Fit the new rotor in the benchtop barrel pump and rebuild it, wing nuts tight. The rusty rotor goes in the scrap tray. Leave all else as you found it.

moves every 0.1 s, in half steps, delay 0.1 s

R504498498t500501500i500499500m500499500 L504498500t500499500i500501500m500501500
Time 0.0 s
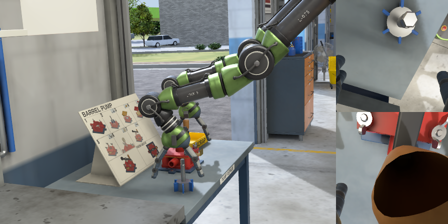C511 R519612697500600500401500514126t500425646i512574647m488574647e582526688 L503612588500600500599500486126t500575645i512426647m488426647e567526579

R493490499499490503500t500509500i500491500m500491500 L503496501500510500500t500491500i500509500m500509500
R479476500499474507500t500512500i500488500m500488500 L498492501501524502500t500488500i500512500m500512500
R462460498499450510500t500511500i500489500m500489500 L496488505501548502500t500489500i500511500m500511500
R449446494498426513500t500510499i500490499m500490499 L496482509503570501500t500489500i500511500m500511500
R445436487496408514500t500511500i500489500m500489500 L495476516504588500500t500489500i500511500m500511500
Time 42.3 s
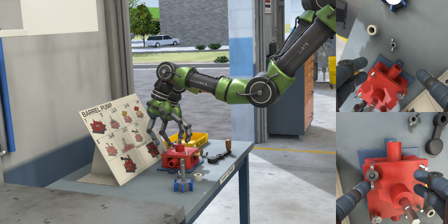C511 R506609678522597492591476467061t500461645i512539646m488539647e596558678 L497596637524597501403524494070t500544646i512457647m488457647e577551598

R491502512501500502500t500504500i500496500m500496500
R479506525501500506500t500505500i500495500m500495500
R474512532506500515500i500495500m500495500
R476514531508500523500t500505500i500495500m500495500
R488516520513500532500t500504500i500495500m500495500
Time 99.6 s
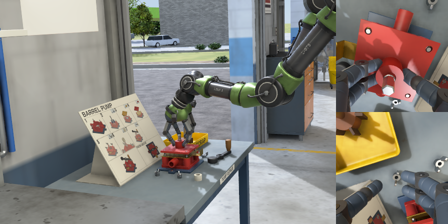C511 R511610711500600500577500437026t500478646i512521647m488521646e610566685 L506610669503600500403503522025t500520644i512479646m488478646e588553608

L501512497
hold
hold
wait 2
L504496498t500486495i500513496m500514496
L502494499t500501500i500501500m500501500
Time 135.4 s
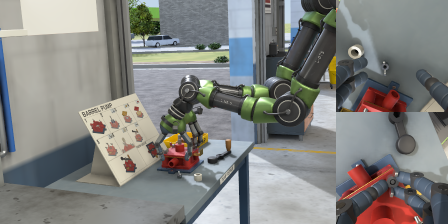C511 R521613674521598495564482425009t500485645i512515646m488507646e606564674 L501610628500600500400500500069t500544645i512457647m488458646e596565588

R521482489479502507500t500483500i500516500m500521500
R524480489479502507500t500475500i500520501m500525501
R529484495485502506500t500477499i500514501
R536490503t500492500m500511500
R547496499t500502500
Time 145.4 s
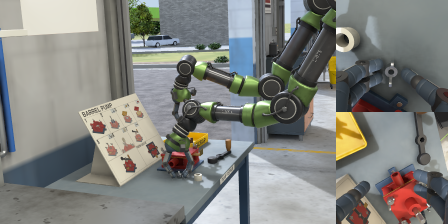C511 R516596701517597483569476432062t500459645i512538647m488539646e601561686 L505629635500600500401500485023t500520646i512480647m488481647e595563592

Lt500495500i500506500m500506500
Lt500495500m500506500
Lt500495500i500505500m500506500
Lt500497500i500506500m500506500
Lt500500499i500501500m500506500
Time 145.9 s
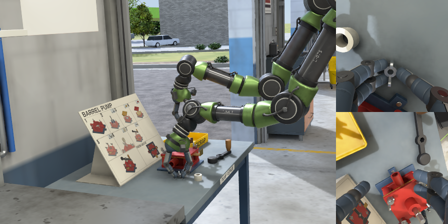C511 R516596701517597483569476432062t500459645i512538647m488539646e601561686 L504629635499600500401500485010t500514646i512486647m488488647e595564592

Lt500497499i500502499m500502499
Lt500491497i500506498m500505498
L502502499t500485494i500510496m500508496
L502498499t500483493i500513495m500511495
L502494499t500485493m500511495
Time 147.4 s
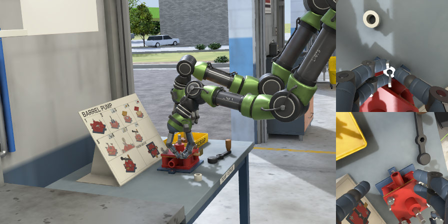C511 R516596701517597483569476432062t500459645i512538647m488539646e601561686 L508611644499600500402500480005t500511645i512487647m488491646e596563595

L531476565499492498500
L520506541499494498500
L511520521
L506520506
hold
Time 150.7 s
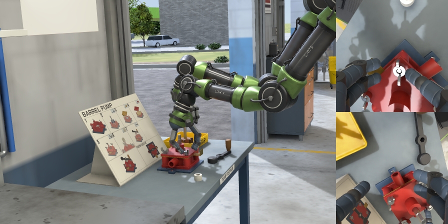C511 R516596701517597483569476432062t500459645i512538647m488539646e601561686 L515611655521598505405521476042t500532645i512472647m488474647e589556603

L522496536t500503501
L536498537t500497501
L552500520t500495501
L559498500
L554500473t500496500
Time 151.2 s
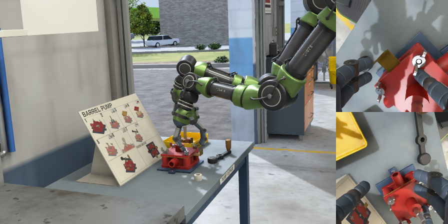C511 R516596701517597483569476432062t500459645i512538647m488539646e601561686 L520610661523597506406524476059t500541645i512464647m488464646e589556606

L537498451t500495500
L509500441t500495500
L481500440t500496500
L457502458
L442502481
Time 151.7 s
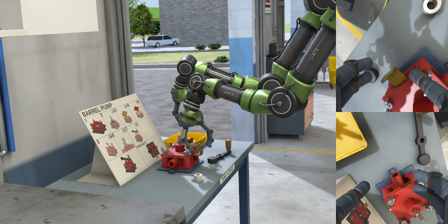C511 R516596701517597483569476432062t500459645i512538647m488539646e601561686 L525610654523597506406524477051t500532645i512464647m488464646e595561600

L443502513t500504500
L456500537t500506500
L484498554t500506500
L513498559t500505500
L540496544
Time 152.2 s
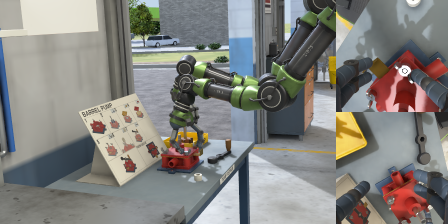C511 R516596701517597483569476432062t500459645i512538647m488539646e601561686 L516610657524597506406525476056t500538645i512464647m488464646e588556604

L557498521
L558498489
L551500464t500496500
L525500446500500500500t500495501
L500502436t500495501
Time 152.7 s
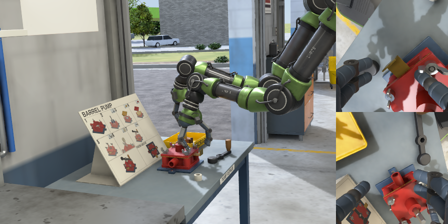C511 R516596701517597483569476432062t500459645i512538647m488539646e601561686 L526610658523597506406524477058t500539645i512464647m488464646e595560602

L471500445t500496500
L452502462
L443502492t500502500
L445500521t500504501
L465500544t500505501
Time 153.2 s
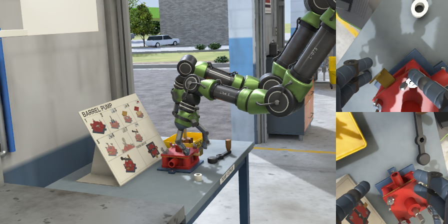C511 R516596701517597483569476432062t500459645i512538647m488539646e601561686 L520610652523597506406524476051t500532645i512464647m488464646e593560600

L491498559t500505500
L522498554t500504500
L546496539
L559498509
L560498481
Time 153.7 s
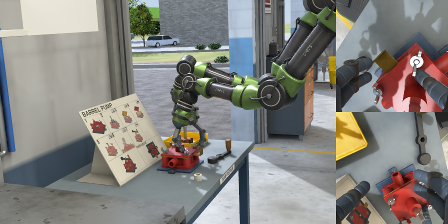C511 R516596701517597483569476432062t500459645i512538647m488539646e601561686 L520610661523597506406524476060t500541646i512464647m488464646e589555606

L542500455t500496499
L518500440t500495499
L487500439
L463500449t500497500
L447502474
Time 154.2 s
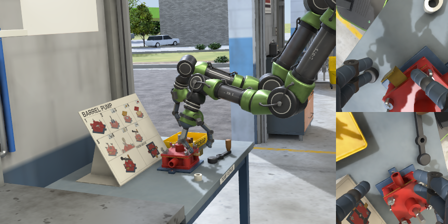C511 R516596701517597483569476432062t500459645i512538647m488539646e601561686 L524610653523597506406524477052t500534645i512464647m488464646e595561600

L440502503t500503501
L453502530
L473498551t500505501
L503498555t500504500
L527496549t500503500
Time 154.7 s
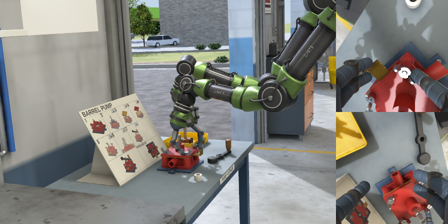C511 R516596701517597483569476432062t500459645i512538647m488539646e601561686 L516611656524597506406524476056t500537646i512464647m488464646e589556603

L542498532
L547498511
L543500495t500496500
L537500485t500494500
L530500479t500493500
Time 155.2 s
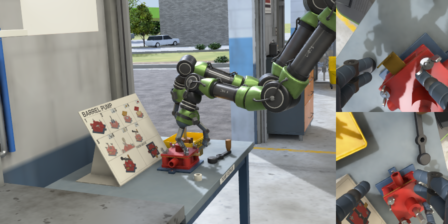C511 R516596701517597483569476432062t500459645i512538647m488539646e601561686 L523611661523597506406523476062t500543646i512464647m488464646e591557605

L522500477t500492499
L516500475t500492499
L512500475t500491499
L511500478t500491499
Lt500490499
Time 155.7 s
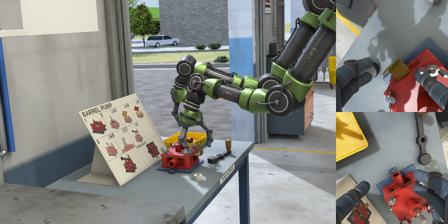C511 R516596702517597483569476432062t500459645i512538647m488539646e601561686 L525611659523597506405523478060t500541646i512464647m488464646e595560603

hold
Lt500489499
Lt500488499
hold
Lt500488499
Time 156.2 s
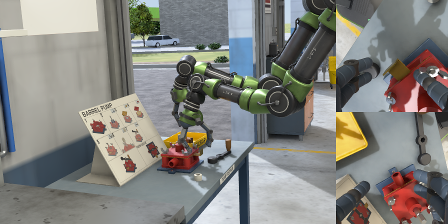C511 R516596702517597483569476432062t500459645i512538647m488539646e601561686 L525610659523597507405524479059t500540646i512464647m488464646e595560602

Lt500488499
hold
L509500479t500488498
L510502476
L509502475
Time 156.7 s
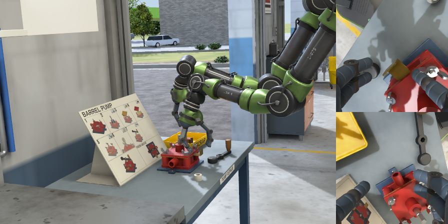C511 R516596701517597483569476432062t500459645i512538647m488539646e601561686 L525610659523597507405524479056t500537646i512464647m488464646e595560602

hold
hold
L510500476
Lt500496500
Lt500504501
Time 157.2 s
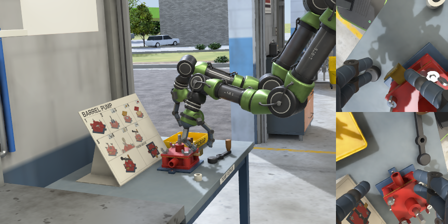C511 R516596701517597483569476432062t500459645i512538647m488539646e601561686 L526610656523597506405524478045t500526644i512464647m488464646e596561601

Lt500506501
Lt500508501
Lt500510501
Lt500512502
Lt500514502
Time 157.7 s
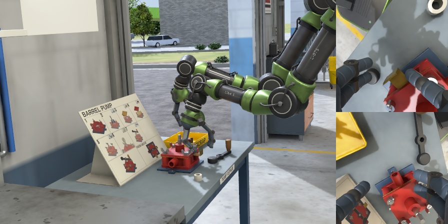C511 R516596701517597483569476432062t500459645i512538647m488539646e601561686 L527611655523597505406524475047t500528644i512464647m488464646e596561601

Lt500514502
Lt500515501
L492502498t500516501
L485502490t500518501
L481502485t500519501
L479502482t500520500
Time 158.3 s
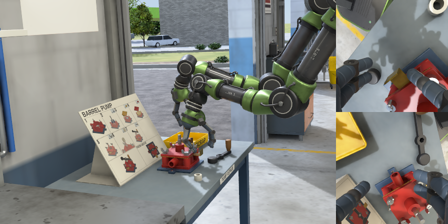C511 R516596701517597483569476432062t500459645i512538647m488539646e601561686 L526610655523597505406523475053t500534646i512464647m488464646e596561600

Lt500517500
Lt500507500
L495498496t500506500
Lt500503500
L499498498t500502500
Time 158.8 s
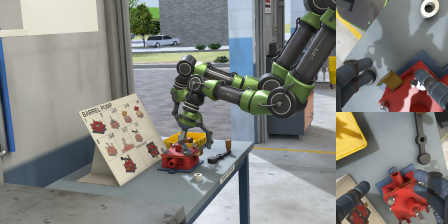C511 R516596701517597483569476432062t500459645i512538647m488539646e601561686 L524611653523597506406524476061t500542646i512464647m488464646e595561600

Lt500501500
Lt500499500
Lt500499500
Lt500498500
L499498498t500498500
L495498496t500497500
L492498493
L489498492t500498500
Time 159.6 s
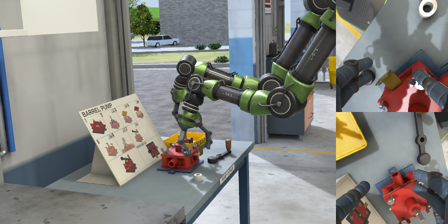C511 R516596701517597483569476432062t500459645i512538647m488539646e601561686 L524611653523597506406524476058t500539646i512464647m488464646e595561600

L489498492t500498500
L487498493
L486498496
L486498499
L487498500
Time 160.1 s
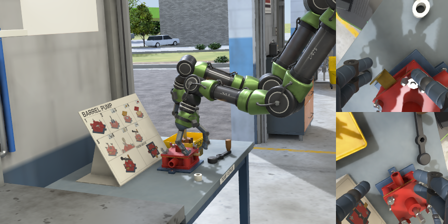C511 R516596701517597483569476432062t500459645i512538647m488539646e601561686 L521611652523597506406524476055t500536646i512464647m488464646e593560600

L488498502
L488498504t500501500
L489498506
L490500507
L491500509
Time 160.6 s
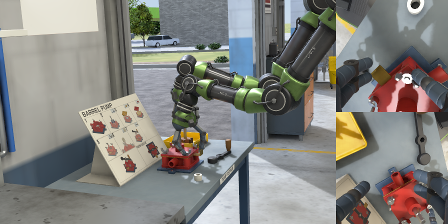C511 R516596701517597483569476432062t500459645i512538647m488539646e601561686 L518611653523597506406524476056t500537646i512464647m488464646e591558601

L492498511
L495498512
L495498516
L496498518
L498496522
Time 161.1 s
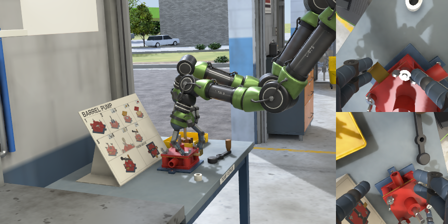C511 R516596701517597483569476432062t500459645i512538647m488539646e601561686 L517611654524597505406524475055t500536646i512464647m488464646e589557603

L498496526
L501500502500500500500t500502500
hold
Lt500503500
hold
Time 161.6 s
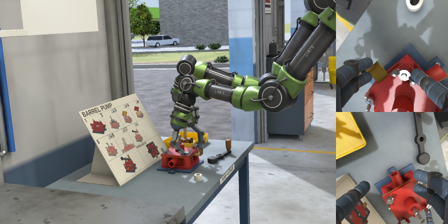C511 R516596701517597483569476432062t500459645i512538647m488539646e601561686 L517611654524597505407524473055t500536645i512464647m488464646e588556604

hold
hold
L499496512t500503500
L499496519
L499494523
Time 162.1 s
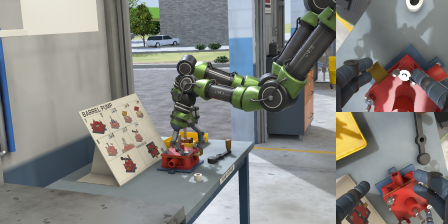C511 R516596701517597483569476432062t500459645i512538647m488539646e601561686 L517611654524597504407524473056t500537645i512464647m488464646e588556604

L499494528
L500496530t500503501
L499496532
hold
Lt500501500
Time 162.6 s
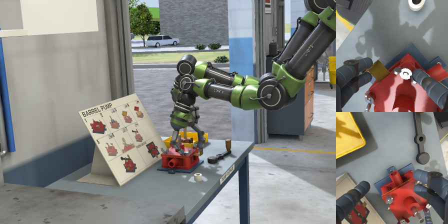C511 R516595700517597483569476432062t500459645i512538647m488539646e601561686 L517611655524597504407524471058t500539646i512464647m488464646e588555605

hold
Lt500499500
hold
hold
L500496516t500499500
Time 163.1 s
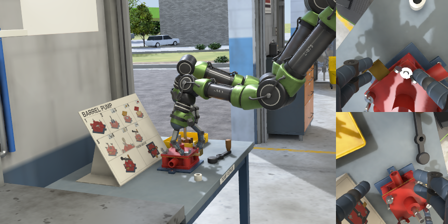C511 R516596700517597483569476432062t500459645i512538647m488539646e600561686 L517611655524597503407524471058t500539646i512464647m488464646e587554605

L500496509t500498500
L501494502
L501490497
L501478497t500498500
R501498497500498500500 L502462499t500498500
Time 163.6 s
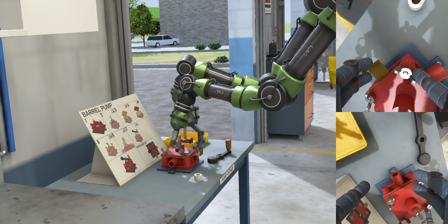C511 R516596701517597483569476432062t500459645i512538647m488539646e601561686 L517611655524597504407524473057t500538646i512464647m488464646e588556604

R496498480500484500500 L503446501
R487500459500468500500 L505442497501506502500t500497500
R476506435500454500500 L509462475502514508500
R466512421500448500500 L512492443500524513500t500500499
R466520421500448500500 L515528414502534520500t500501500
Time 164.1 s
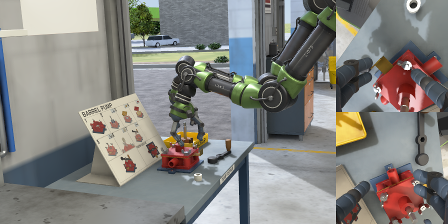C511 R513597694521597487581475447062t500459645i512538647m488539646e599560684 L517603652521598504405521479055t500536646i512464647m488464646e591558602

R473526433501450502500 L519554396500538521500t500501500
R485530456499462503500 L520568394501540522500
R494532476 L520568398501540522500
R500526491 L518554415502540524500
L514538433501536522500
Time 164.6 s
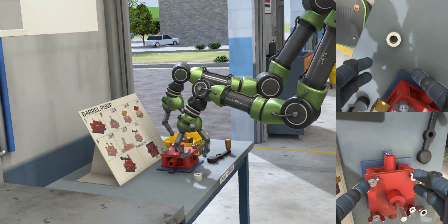C511 R509602685523597492591476467062t500459645i512538647m488539646e597560681 L520613635509600501400509502056t500537646i512464647m488464646e603567589

R503506501500500500500 L509522459501526518500
hold
L502504492500506504500
hold
hold
